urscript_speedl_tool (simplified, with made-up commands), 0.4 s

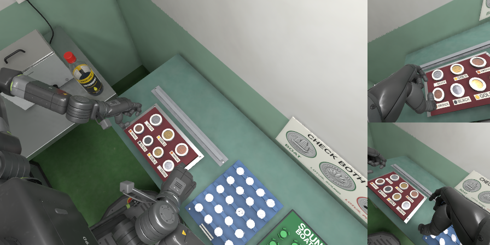R -99 737 127, -20 97 14, 58 0 81, 47, tips 15 4 124, 15 89 124, 6 44 75, -10 40 66, -21 39 60. L -268 822 370, 19 97 -16, -65 0 -76, 19, tips 16 -23 107, 17 -71 108, 6 -44 74, -10 -40 66, -22 -39 60. Base. Camera 911, -8 92 39, 100 9 0

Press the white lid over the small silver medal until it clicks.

right: speedl(in_tool([0.000, 0.000, 0.000, 0.00, 0.00, 0.00]), a=5)
right: rq_move(128)
right: set_thumb([0.000, 0.000, 0.000])
right: set_index([0.000, 0.000, 0.000])
right: set_middle([0.000, 0.000, 0.000])
right: set_ring([0.000, 0.000, 0.000])
right: set_little([0.000, 0.000, 0.000])
left: speedl(in_tool([-0.037, -0.015, -0.177, 0.00, 0.00, 0.00]), a=5)
left: rq_move(152)
left: set_thumb([-0.003, 0.019, 0.018])
left: set_index([-0.003, -0.020, 0.020])
left: set_middle([0.000, 0.000, 0.000])
left: set_ring([0.000, 0.000, 0.000])
left: set_little([0.000, 0.000, 0.000])
set_base([0.000, 0.000, 0.000])
